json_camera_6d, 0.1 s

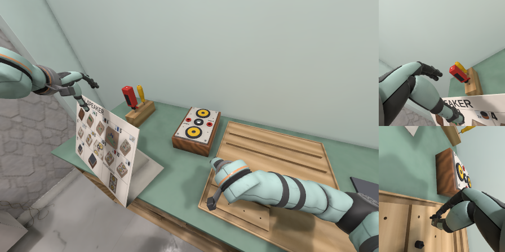R 114 171 476, 35 61 71, -37 -61 70, 1, tips 12 29 104, 13 49 106, 5 37 56. L -321 -97 433, 2 46 89, 5 88 -46, 81, tips 13 8 104, 18 -86 105, 3 -87 105. Base. Head 9 29. Camera 524, -3 -74 -67
{"right": {"position": [0.114, 0.171, 0.476], "rotation": [-0.860, 0.511, -0.014, -0.373, -0.609, 0.700], "gripper": 0.001, "thumb": [0.012, 0.029, 0.104], "index": [0.013, 0.049, 0.106], "middle": [0.005, 0.037, 0.056]}, "left": {"position": [-0.321, -0.097, 0.433], "rotation": [0.998, -0.057, 0.006, 0.053, 0.884, -0.465], "gripper": 0.081, "thumb": [0.013, 0.008, 0.104], "index": [0.018, -0.086, 0.105], "middle": [0.003, -0.087, 0.105]}, "base": [0.000, 0.000, 0.000], "head": [0.152, 0.500]}

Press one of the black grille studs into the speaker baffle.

{"right": {"position": [0.126, 0.135, 0.477], "rotation": [-0.844, 0.534, -0.040, -0.410, -0.596, 0.690], "gripper": 0.000, "thumb": [0.013, 0.036, 0.103], "index": [0.014, 0.042, 0.104], "middle": [0.005, 0.037, 0.056]}, "left": {"position": [-0.321, -0.097, 0.433], "rotation": [0.998, -0.056, 0.006, 0.053, 0.884, -0.465], "gripper": 0.081, "thumb": [0.013, 0.008, 0.104], "index": [0.018, -0.087, 0.105], "middle": [0.003, -0.086, 0.105]}, "base": [0.000, 0.000, 0.000], "head": [0.151, 0.500]}
